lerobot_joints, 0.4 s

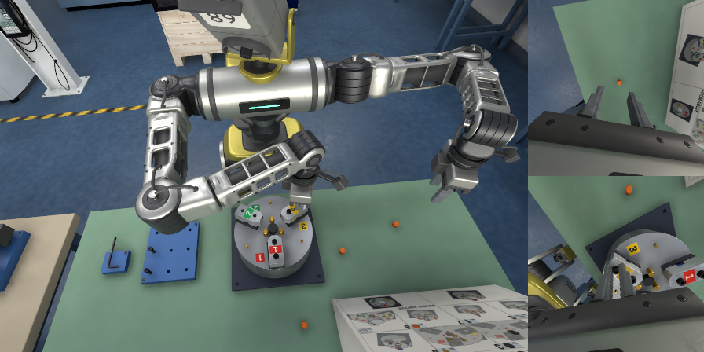R joints 86 1 -86 112 -92 96 35, 265 68 147, 0 0 -100, 97 -24 0, 12. L joints 106 97 -95 126 -85 100 -82, 289 400 181, 0 0 -100, 93 -36 0, 42. Torso joints 393. Base. Camera 610 -21 757, -59 0 -81, 9 99 -6
{"right_j1.pos": 86.3, "right_j2.pos": 1.0, "right_j3.pos": -85.5, "right_j4.pos": 111.8, "right_j5.pos": -91.7, "right_j6.pos": 95.5, "right_j7.pos": 34.7, "right_grip.pos": 11, "left_j1.pos": 106.2, "left_j2.pos": 97.5, "left_j3.pos": -95.4, "left_j4.pos": 126.1, "left_j5.pos": -85.4, "left_j6.pos": 100.0, "left_j7.pos": -82.2, "left_grip.pos": 38, "t1.pos": 392.8, "forward.pos": 0.0, "left.pos": 0.0, "turn_left.pos": 0.0}

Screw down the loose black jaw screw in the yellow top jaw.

{"right_j1.pos": 85.9, "right_j2.pos": 1.0, "right_j3.pos": -84.5, "right_j4.pos": 111.8, "right_j5.pos": -91.7, "right_j6.pos": 96.5, "right_j7.pos": 86.8, "right_grip.pos": 0, "left_j1.pos": 106.4, "left_j2.pos": 97.4, "left_j3.pos": -95.1, "left_j4.pos": 126.0, "left_j5.pos": -85.1, "left_j6.pos": 100.5, "left_j7.pos": -82.2, "left_grip.pos": 38, "t1.pos": 390.0, "forward.pos": -0.2, "left.pos": 0.0, "turn_left.pos": 0.0}
